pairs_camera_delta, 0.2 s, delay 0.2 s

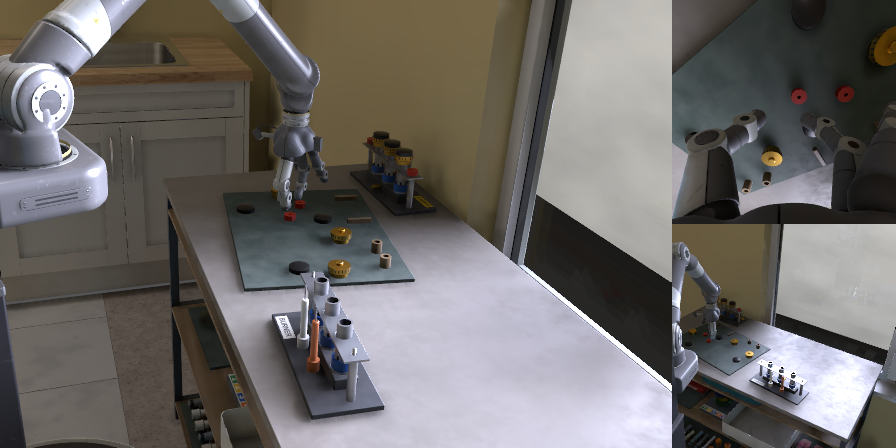R -101 -66 1744, -6 91 41, 36 -36 86, 47, tips 0 -37 176, 30 125 157, 0 33 178, -30 122 159. Base. Camera 759, 6 -91 -42

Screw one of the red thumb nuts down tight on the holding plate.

position x=-7 y=+12 z=+39 rotation rx=+0.7 ry=-2.5 rz=-1.4 grip=+1 thumb thumb_x=+0 thumb_y=+0 thumb_z=+0 index index_x=+0 index_y=-1 index_z=+0 middle middle_x=+0 middle_y=+1 middle_z=+0 ring ring_x=+0 ring_y=+4 ring_z=-4 | base forward=+0 left=+0 turn_left=+0.0
